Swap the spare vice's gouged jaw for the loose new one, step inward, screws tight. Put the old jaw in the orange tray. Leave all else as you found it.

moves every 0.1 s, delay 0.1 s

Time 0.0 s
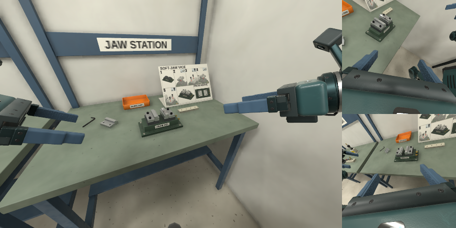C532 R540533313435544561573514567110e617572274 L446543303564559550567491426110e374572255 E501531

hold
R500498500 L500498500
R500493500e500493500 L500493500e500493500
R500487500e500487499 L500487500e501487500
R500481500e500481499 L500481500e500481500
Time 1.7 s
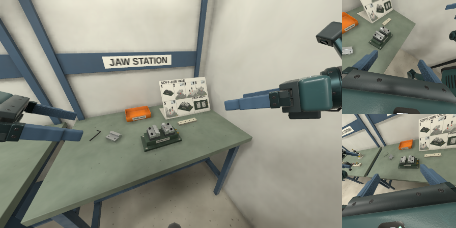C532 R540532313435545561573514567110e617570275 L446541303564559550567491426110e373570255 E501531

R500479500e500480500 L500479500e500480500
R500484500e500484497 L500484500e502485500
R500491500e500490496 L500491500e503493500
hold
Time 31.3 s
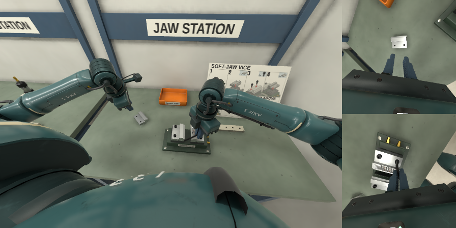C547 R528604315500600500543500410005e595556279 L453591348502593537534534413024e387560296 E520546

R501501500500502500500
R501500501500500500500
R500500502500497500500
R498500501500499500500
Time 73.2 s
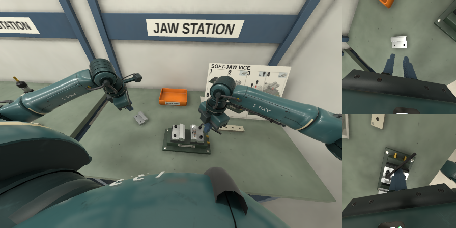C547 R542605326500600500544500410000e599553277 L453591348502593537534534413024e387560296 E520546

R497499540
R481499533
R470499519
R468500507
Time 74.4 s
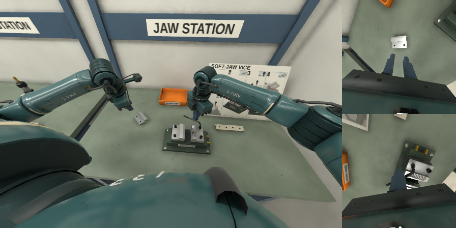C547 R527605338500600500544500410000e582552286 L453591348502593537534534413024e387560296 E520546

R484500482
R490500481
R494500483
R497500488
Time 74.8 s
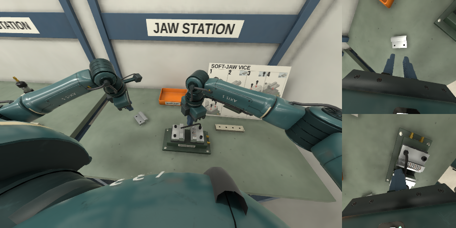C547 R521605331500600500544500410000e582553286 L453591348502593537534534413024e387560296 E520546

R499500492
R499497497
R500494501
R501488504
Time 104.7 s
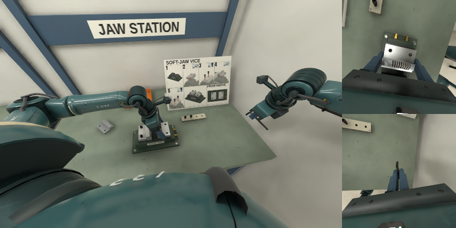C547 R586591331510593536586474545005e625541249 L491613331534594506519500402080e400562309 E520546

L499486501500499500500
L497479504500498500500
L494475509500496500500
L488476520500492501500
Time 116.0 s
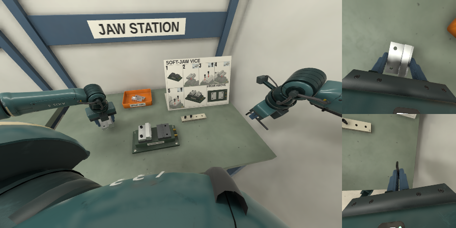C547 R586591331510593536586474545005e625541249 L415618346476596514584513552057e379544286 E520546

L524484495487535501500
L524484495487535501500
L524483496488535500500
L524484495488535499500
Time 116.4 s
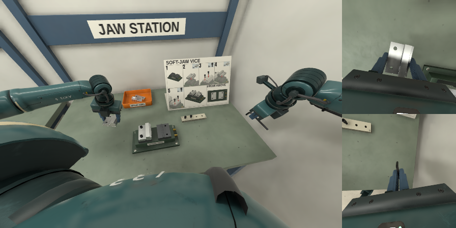C547 R586591331510593536586474545005e625541249 L427610344481598506598520493057e382548292 E520546

L524484495488535498500e509504514
L524484495489535497500
L525483496490535497500
L525486495490535496500
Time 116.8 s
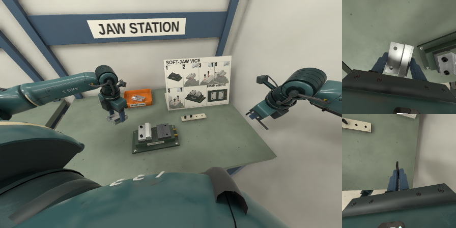C547 R586590331510593536586474545005e625541249 L438603342486599498580511442057e386550298 E520546

L526488495490536495500
L527491495490536495500
L528495495491536494500
L528498495492535493500
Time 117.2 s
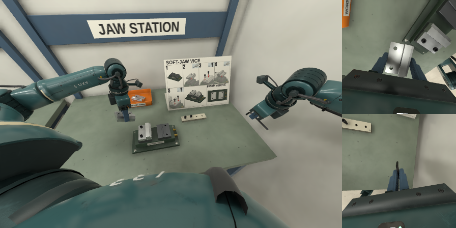C547 R586590331510593536586474545005e625541249 L450599340491599490539495408057e392554305 E520546

L529499494492535493500
L530499494492536492500
L530499494493536491500
L529499494494535490500e517500514
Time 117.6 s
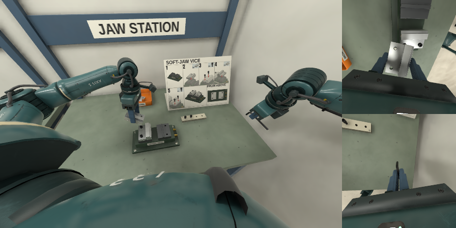C547 R586590331510593536586474545005e625541249 L462599337496598483485482403057e400558311 E520546

L529499494494535490500e517497514
L530499494494535489500e519502513
L530500495494535488500e520505512
L530500494495535487500
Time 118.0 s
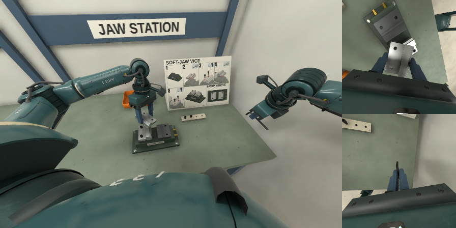C547 R586591331510593536586474545005e625541249 L475599335501597475435481426057e408558317 E520546

L529500494496534487500e518499511
L527502495497533487500e517498510
L524504496497530488500
L518509496498522491500
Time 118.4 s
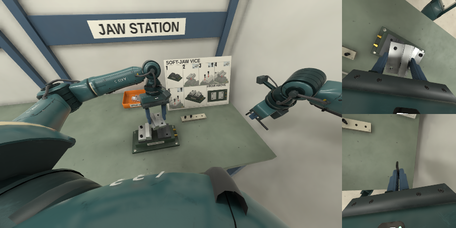C547 R586591331510593536586474545005e625541249 L487600333505595468406494467057e416559321 E520546

L513513497498515493500
L506516499499508496500
L502516500
L501511500
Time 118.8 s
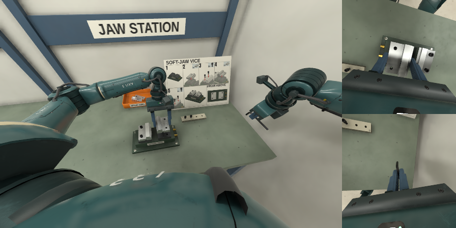C547 R586591331510593536586474545005e625541249 L491606332507594466402500481057e418562321 E520546

L500507500
hold
hold
hold
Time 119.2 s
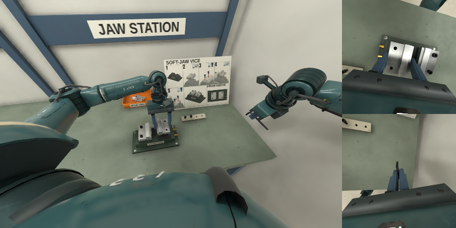C547 R586591331510593536586474545005e625541249 L491609332507594466402500481057e419563321 E520546

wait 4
L500501499
L500503498
L500505497
L501506497499500501500
L501505498
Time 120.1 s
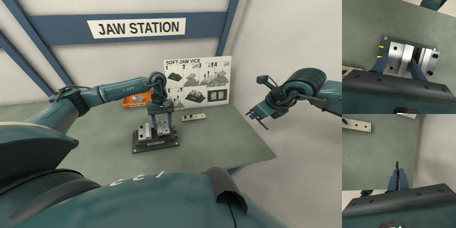C547 R586591331510593536586474545005e625541249 L491611331507594466402500480057e419564321 E520546

L501503498
L500502499
L500502500
L500502500
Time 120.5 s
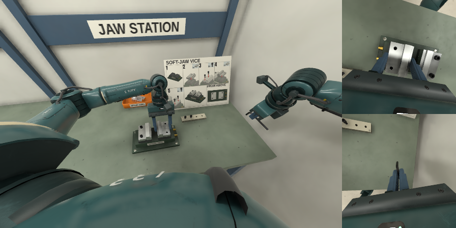C547 R586591331510593536586474545005e625541249 L491612331506594466402499481057e419565321 E520546

L501501500
hold
L499500500
hold
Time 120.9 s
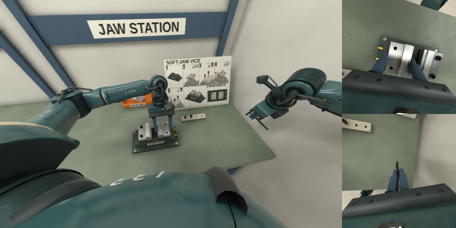C547 R586591331510593536586474545005e625541249 L491613331506594465402499480057e419565321 E520546

L498500500
L499500500
L500501500
hold
L500502500
hold
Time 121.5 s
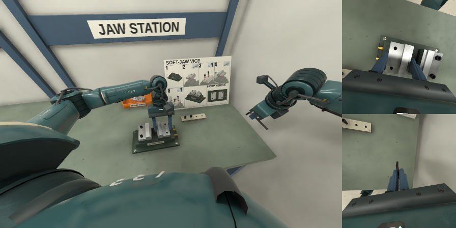C547 R586591331510593536586474545005e625541250 L491613331506594466402500481057e419565321 E520546

hold
L500500500500500500500
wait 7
L500500500500500500514
hold
hold
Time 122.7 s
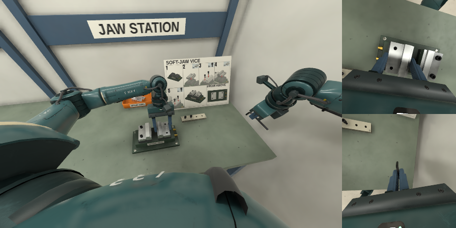C547 R586591331510593536586474545005e625541249 L491613331507594466402500481065e418565320 E520546

hold
hold
hold
L500498500
L500496500
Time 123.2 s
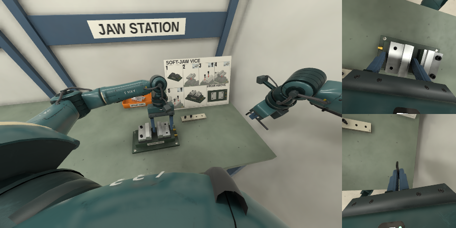C547 R586591331510593536586474545005e625541249 L491613331507594466402500481071e418565320 E520546

L500489500
L500483500499500501500
L501479501500498502500
L503479503501495502460
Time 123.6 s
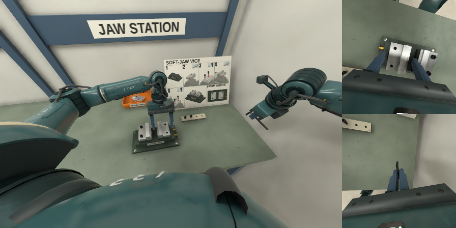C547 R586591331510593536586474545005e625541249 L491608331506594465402499480071e419563321 E520546

L507483507501488504460
L511489512502480507460
L515495516503473509466
L519499519504468510500
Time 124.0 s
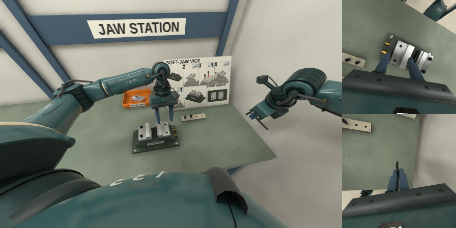C547 R586591331510593536586474545005e625541249 L496601335506595470412491453039e424560324 E520546

L519501520505465511500
L519502520505465510500
L519504519505465509500
L518506519505465508500
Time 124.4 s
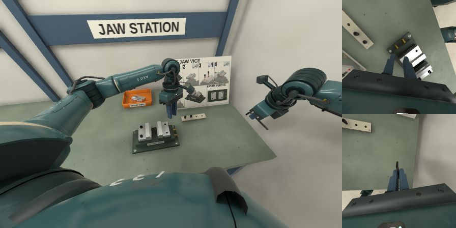C547 R586591331510593536586474545005e625541250 L503602343504597478444484419023e431559327 E520546

L517508519506465507500
L517510518506465506500
L518511518506464506500
L517511518506464505500
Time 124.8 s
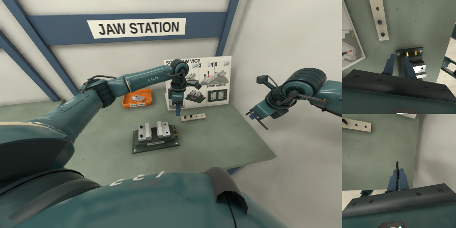C547 R586591331510593536586474545005e625541250 L511606352502599488501488401023e442559328 E520546

L517511519506464504500
L517512518506465503500
L516513516506469502500
L513515513505474501500
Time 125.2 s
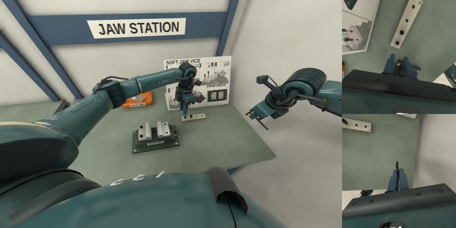C547 R586591331510593536586474545005e625541249 L518611359501600496546496411023e449560328 E520546

L508516509503482501500
L505516505502489500500
L502512502501495500500
L501508500
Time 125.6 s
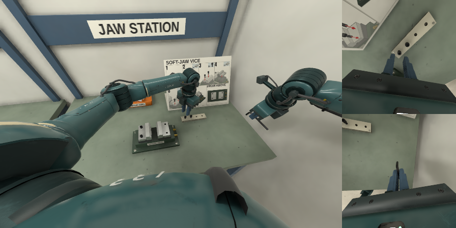C547 R586591331510593536586474545005e625541249 L521618362500600499566500425023e455563327 E520546

hold
L500501500
hold
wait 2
L500503500
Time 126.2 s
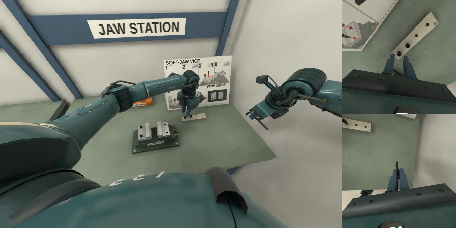C547 R586591331510593536586474545005e625541249 L521619362500600500566500425023e455563327 E520546

L501506500
L501511500
L501513500
L500512500
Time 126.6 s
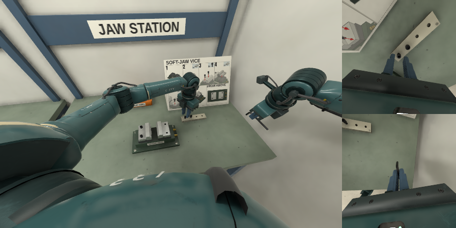C547 R586591331510593536586474545005e625541250 L521622362500600500566500425023e456564327 E520546

L500508500
L500504500
hold
hold
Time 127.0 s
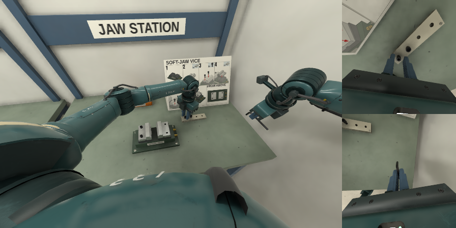C547 R586591331510593536586474545005e625541249 L522625362500600500566500425023e456566326 E520546

L500500500500500500476
hold
hold
hold
hold
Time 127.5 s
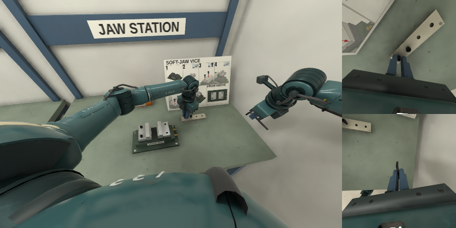C547 R586591331510593536586474545005e625541249 L522625362500600500566500425012e456566326 E520546

hold
hold
hold
hold
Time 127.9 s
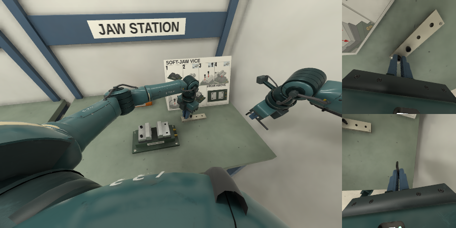C547 R586591331510593536586474545005e625541249 L522625362500600500566500425010e456566326 E520546

L500499500
L500497500
L500493500500499500500
L499489500501496500500
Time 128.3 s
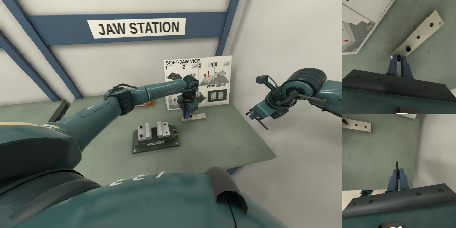C547 R586591331510593536586474545005e625541249 L522624362500600500567500425010e456565326 E520546

L498484498500490500500
L496479497500483500500
L493476494500474499500
L489476491500468499500
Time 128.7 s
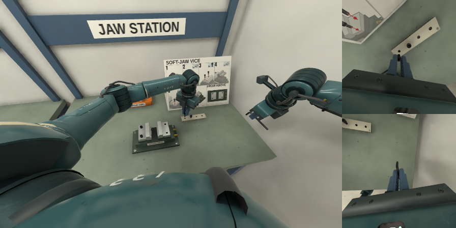C547 R586591331510593536586474545005e625541249 L520617361500600500580500439010e454563327 E520546

L485477488500464500500
L483478485500463500500
L481480484500463500500
L480481483499463500500
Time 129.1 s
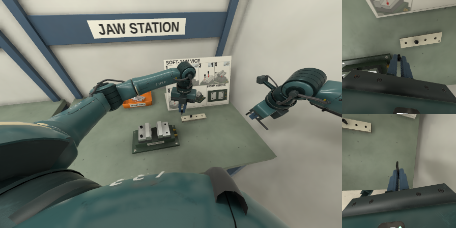C547 R586591331510593536586474545005e625541249 L513606355500600501600500495010e444562328 E520546

L480482483499463500500e478493500
L480484483499463500500e476485501
L478487482499462500500e474485499
L477491481500463500500e473487497
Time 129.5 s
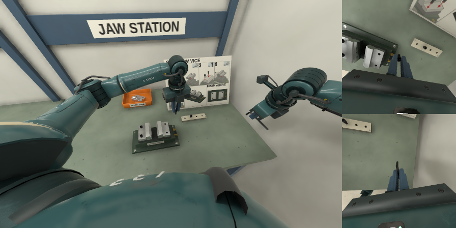C547 R586590331510593536586474545005e625541249 L504598347500600501587499549010e433558327 E520546

L478497481500465500500e473491495
L479502482499468500500e477496494
L483507485499474500500
L489509490499482500500
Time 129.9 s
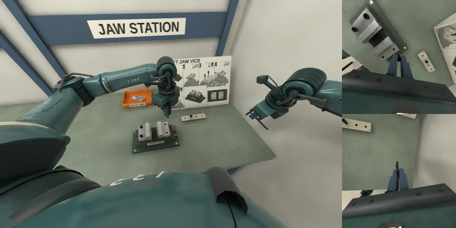C547 R586590331510593536586474545005e625541249 L495599340500600500556500583010e423556325 E520546

L494508495500490500500
L498507498500496500500
hold
hold
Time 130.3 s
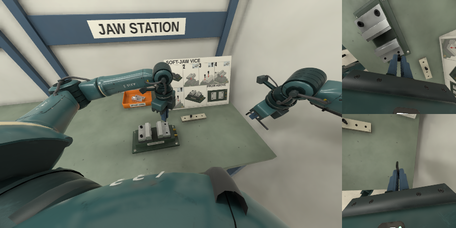C547 R586590331510593536586474545005e625541249 L493601338500600500548500588010e421557324 E520546

L500500500
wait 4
L500501500
L500502500
L500504500
L500505499
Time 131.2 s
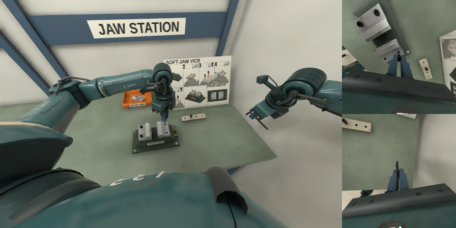C547 R586590331510593536586474545005e625541249 L493602338500600500548500588010e421558324 E520546

L500505499
L500505499
L500505500
L500505500499500500500
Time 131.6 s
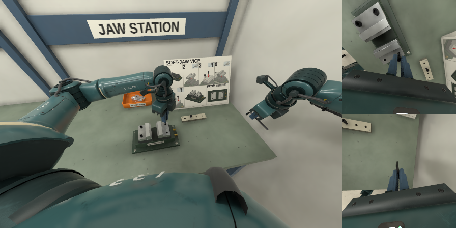C547 R586590331510593536586474545005e625541249 L493604338500600500548500588010e421559323 E520546

L500505500
L500505500
L500505500
L500505500
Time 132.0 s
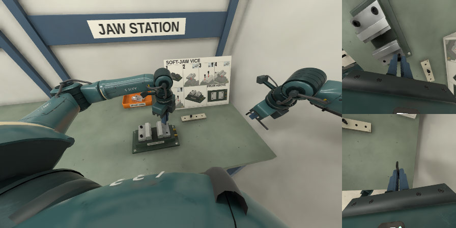C547 R586590331510593536586474545005e625541249 L493607338500600499548501588010e421560323 E520546

L500505500
L500505500
L500504500
L500504500
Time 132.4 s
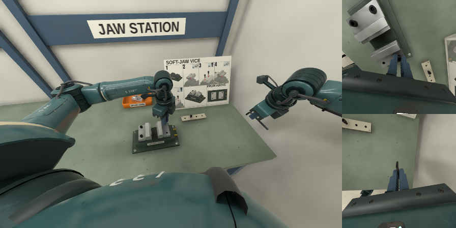C547 R586590331510593536586474545005e625541249 L493609338500600499548501588010e421560323 E520546

L500503499
L500500500
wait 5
L500500499
hold
L500501499500504501500
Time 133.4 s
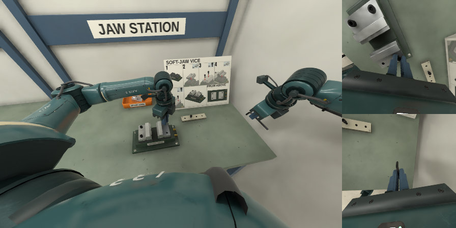C547 R586590331510593536586474545005e625541249 L493609338500600500548500588010e421561323 E520546

L500501499500522501500
L500501499500542500500
L500501499499551500500
L500501499499553500500
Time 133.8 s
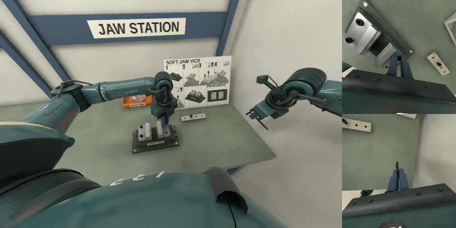C547 R586590331510593536586474545005e625541249 L493609338499600500585500553010e421559323 E520546

L500501499499553500500
L500501499499553500500
L500501499499553500500
L500501499499553500500
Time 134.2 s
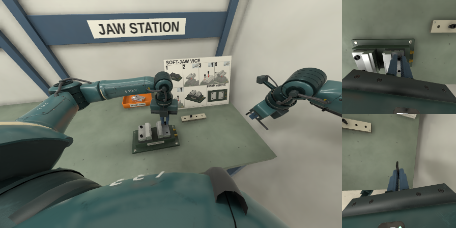C547 R586590331510593536586474545005e625541249 L493609338500600500599500486010e420558323 E520546

L500501499500554500500
L500501499500553500500
L500501499499553500500
L501501499499553501500
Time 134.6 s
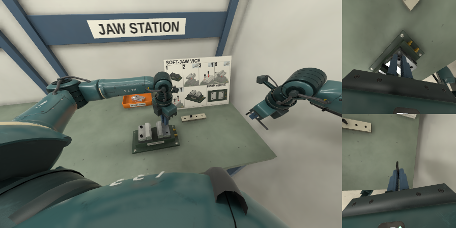C547 R586590331510593536586474545005e625541249 L493609338500600500550500414010e420556324 E520546

L501501499499553501500e501493502
L500501499499550500500
L500501499499531500500
hold
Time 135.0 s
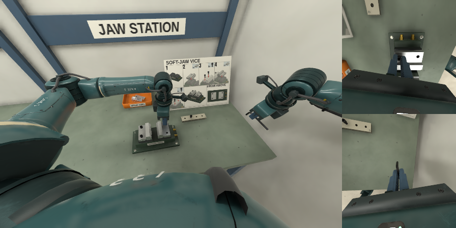C547 R586591331510593536586474545005e625541249 L493609338500600500489500401010e420554324 E520546

hold
hold
L501501499500500500514
hold
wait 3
